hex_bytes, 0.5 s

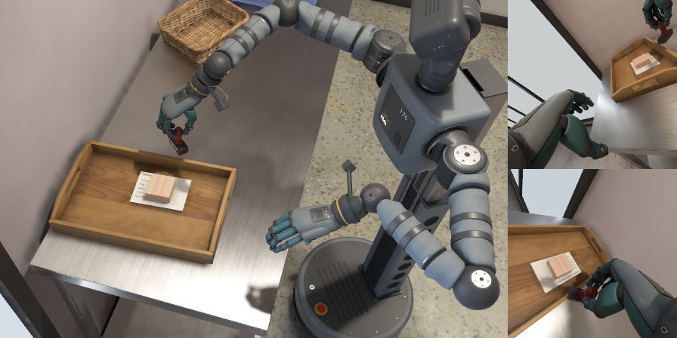R -135 1106 936, -2 100 0, -95 -2 -31, 20, tips 16 29 124, 21 62 125, 3 65 125, -12 57 122, -27 60 109. L 141 1093 625, -30 95 -6, 94 31 14, 80, tips 15 0 124, 21 -94 126, 4 -94 125, -13 -94 122, -28 -95 107. Camera 1252, 4 80 60, 100 -5 0

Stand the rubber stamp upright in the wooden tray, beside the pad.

DF889D837800800800F157F37D780280081680B7FE8157FF8008008008008008007FB8008018008008002BA800800800800800800800800800800800800800800800
